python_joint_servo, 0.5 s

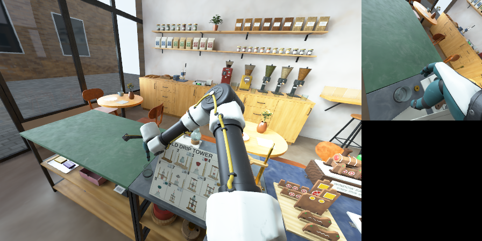R joints -33 125 108 54 -41 106, 519 -483 931, -1 -1 -100, 75 -66 0, 76, tips 15 1 125, 24 92 125, 6 93 125, -10 40 66, -21 39 59. Torso joints 285. Base. Head -57 23. Camera 85 -83 1416, 46 -77 -43, -84 -54 7
arm.servo_j([-0.572, 2.173, 1.885, 0.936, -0.713, 1.848])
arm.gripper.move(0.076)
arm.move_thumb(0.015, 0.001, 0.125)
arm.move_index(0.024, 0.092, 0.125)
arm.move_middle(0.006, 0.093, 0.125)
arm.move_ring(-0.010, 0.040, 0.066)
arm.move_little(-0.021, 0.039, 0.059)
torso.move(0.285)
base.move(0.000, 0.000, 0.000)
head.move(-1.000, 0.398)

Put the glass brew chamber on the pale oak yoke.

arm.servo_j([-0.710, 2.216, 1.889, 0.798, -0.708, 2.115])
arm.gripper.move(0.077)
arm.move_middle(0.007, 0.093, 0.125)
arm.move_ring(-0.010, 0.041, 0.066)
head.move(-0.998, 0.399)
